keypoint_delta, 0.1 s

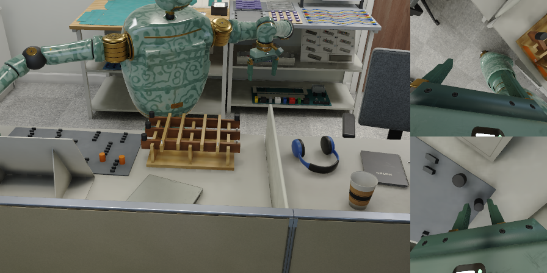R -835 974 1445, 0 100 1, -77 1 -64, 38. L 253 773 1772, 0 100 0, -89 0 -45, 110. Base. Camera 1007, 1 52 85, 100 -1 0

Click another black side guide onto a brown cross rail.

R500500500472501476529500523 L500500500 B500500500
